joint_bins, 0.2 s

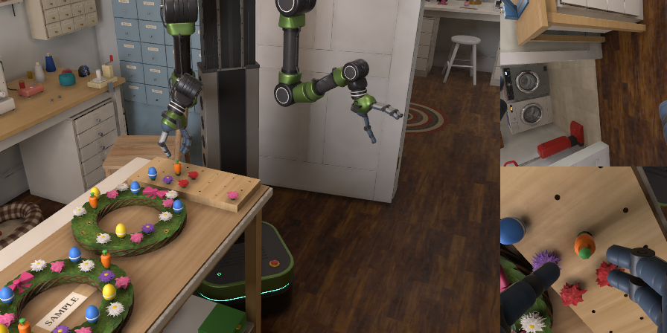R joints 5 -21 140 -36 -98 -127, 323 -307 997, 0 0 -100, -34 94 0, 40, tips 0 -29 146, 12 28 146, -12 28 147. L joints 30 -8 132 0 -108 0, 459 438 1048, 71 41 -56, -49 -28 -83, 126, tips 0 75 145, 12 -74 147, -12 -74 147. Torso joints 706. Base. Camera 1951 -511 1795, -85 25 -47, 28 96 0

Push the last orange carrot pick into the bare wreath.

126 121 113 127 145 142 60 128 133 128 128 124 128 128 124 128 128 128 128 128 128 128 255 128 128 128 128 128 128 128 128 128 128 128 128 128
